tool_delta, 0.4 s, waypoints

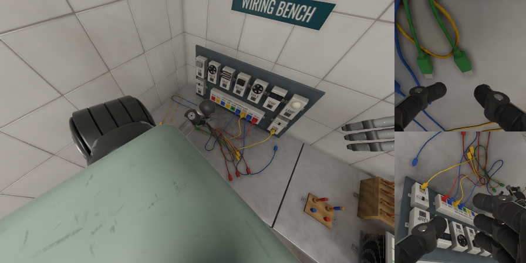R 392 273 162, -25 89 37, -96 -18 -20, 27, tips 0 -23 145, 23 21 146, 0 21 146, -23 21 146. L 2 655 477, -18 93 31, -81 4 -58, 28, tips 0 24 145, 23 -100 132, 0 -22 146, -23 -99 132. Base. Camera 1572, 0 84 54, 100 0 0

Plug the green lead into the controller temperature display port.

R500500500500500500499t500500500i500500500m500500500r500500500 L500448507510490521499t500500500i500497497m500500500r500496496 B500500500
